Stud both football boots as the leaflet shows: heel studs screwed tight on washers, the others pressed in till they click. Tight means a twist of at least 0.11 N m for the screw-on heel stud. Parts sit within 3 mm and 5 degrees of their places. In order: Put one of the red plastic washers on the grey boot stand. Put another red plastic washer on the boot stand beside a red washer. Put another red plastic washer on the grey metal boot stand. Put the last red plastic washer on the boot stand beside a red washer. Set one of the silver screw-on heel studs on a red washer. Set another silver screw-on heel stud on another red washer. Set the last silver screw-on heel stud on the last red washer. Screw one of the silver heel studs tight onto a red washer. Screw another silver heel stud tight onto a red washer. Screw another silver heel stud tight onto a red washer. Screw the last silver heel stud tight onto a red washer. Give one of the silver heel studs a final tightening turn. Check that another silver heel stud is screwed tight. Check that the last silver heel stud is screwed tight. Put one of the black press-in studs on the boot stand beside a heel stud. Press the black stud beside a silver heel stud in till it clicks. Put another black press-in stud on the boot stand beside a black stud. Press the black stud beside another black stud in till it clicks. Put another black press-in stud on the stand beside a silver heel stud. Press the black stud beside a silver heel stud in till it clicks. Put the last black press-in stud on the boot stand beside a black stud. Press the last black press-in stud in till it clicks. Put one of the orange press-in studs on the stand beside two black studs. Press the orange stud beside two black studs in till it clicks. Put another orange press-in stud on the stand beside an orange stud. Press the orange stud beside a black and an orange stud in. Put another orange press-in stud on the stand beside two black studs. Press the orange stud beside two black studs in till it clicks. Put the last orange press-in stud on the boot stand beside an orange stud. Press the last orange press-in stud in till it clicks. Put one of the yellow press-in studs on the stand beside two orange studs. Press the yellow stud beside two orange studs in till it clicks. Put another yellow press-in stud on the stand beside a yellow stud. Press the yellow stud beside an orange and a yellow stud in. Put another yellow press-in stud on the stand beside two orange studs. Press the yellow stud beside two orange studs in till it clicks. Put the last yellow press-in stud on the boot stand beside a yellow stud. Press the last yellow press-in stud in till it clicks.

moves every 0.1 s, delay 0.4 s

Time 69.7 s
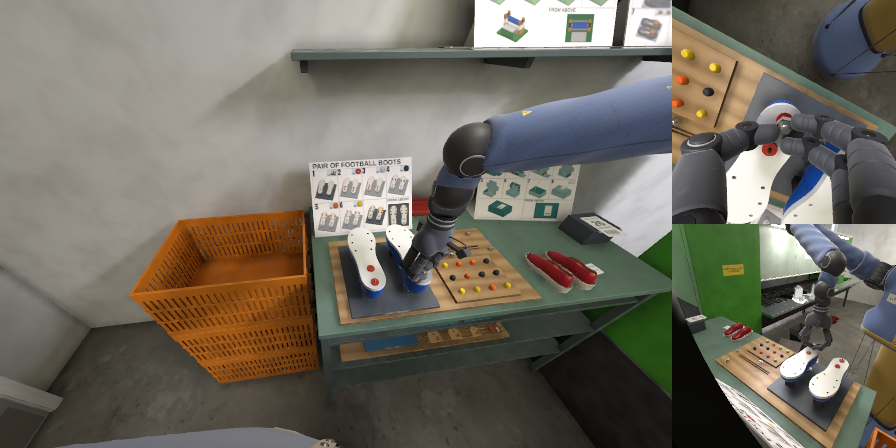C539 R559627350500600500414499449006t500483659i515517661m485506658e646497301

Rt500501499i500498499
Rt500499500i500501500m500501500
Rt500498500i500502500m500503500
Rt500496500i500504500m500504500
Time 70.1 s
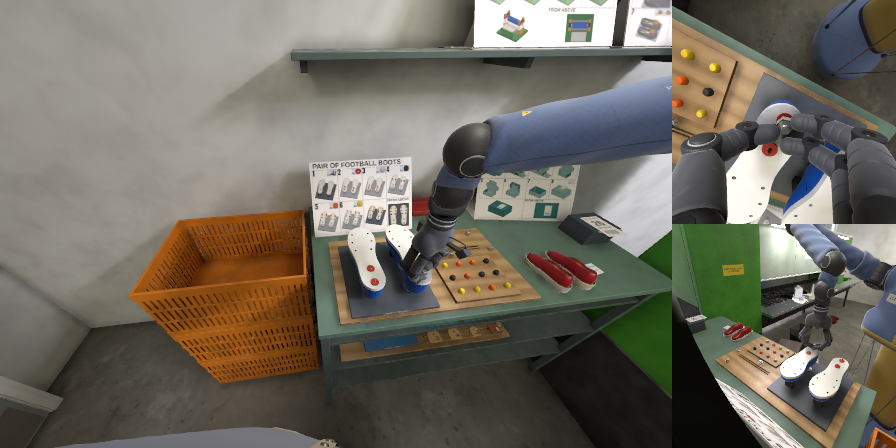C539 R559627350500600500414500449006t500483659i515517661m485506658e646497302

Rt500495500i500504500m500505500
Rt500497500m500505500
Rt500499500i500499500m500508501
Rt500501500m500508502
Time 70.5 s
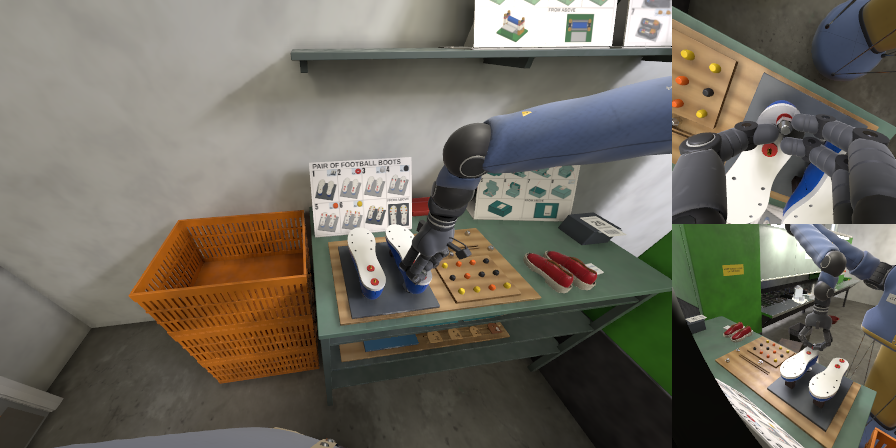C539 R559627350500600500414500449009t500482659i515518661m485507658e646497301

Ri500498499
Ri500499499
hold
R498498499
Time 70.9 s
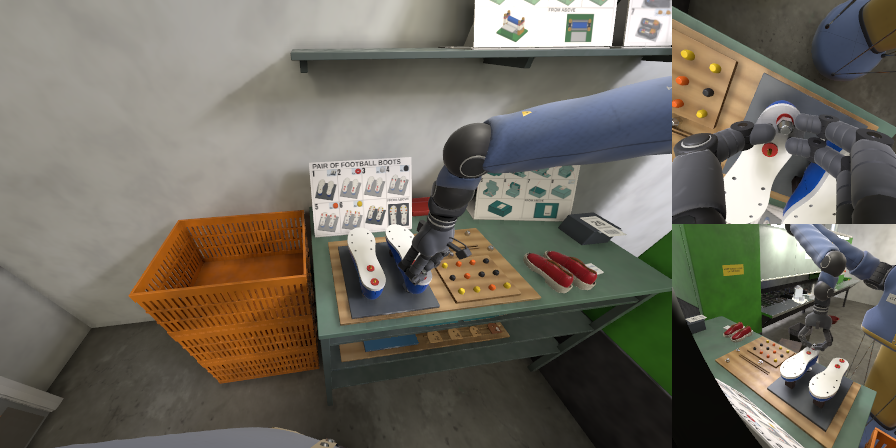C539 R559627350500600500414500449017t500478659i515521661m485514659e646497301

R498495499
R499491500
R499486500
R499483499
R498488499
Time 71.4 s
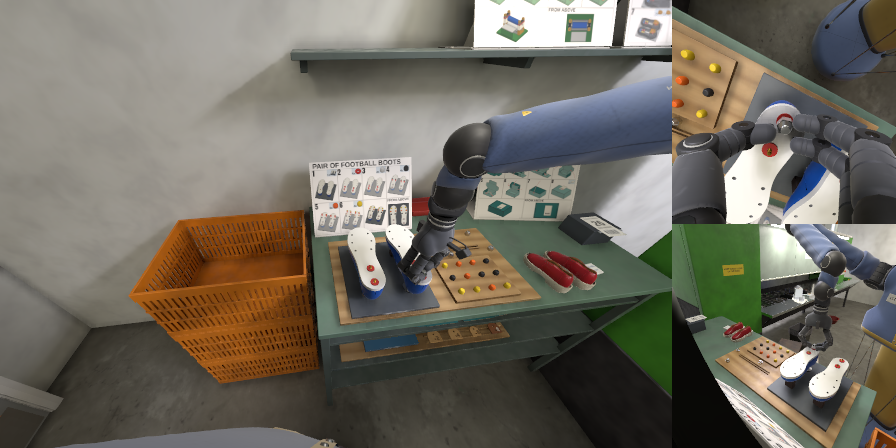C539 R559627350500600500414499449017t500479659i515519660m485518660e646497301

hold
hold
hold
R502495502
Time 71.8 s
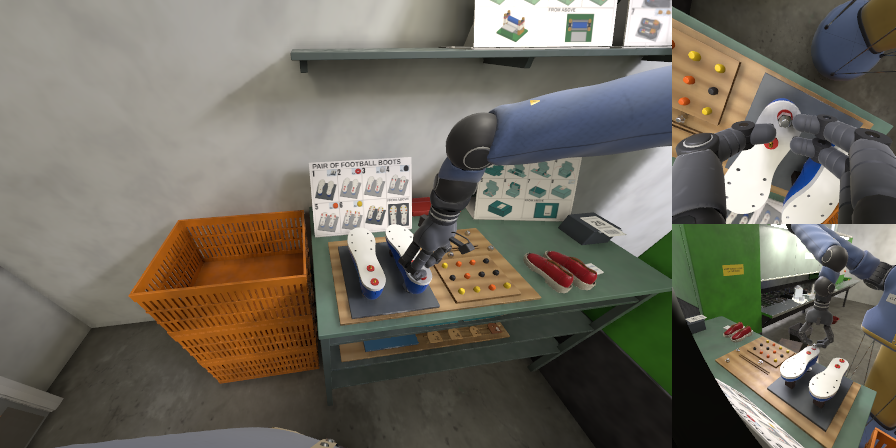C539 R559622350500600500414500449017t500479659i515519660m485518660e646494299

R506491506
R515492515500499499500
R525496525500498499500e506501494
R533498534500498500500e507503494
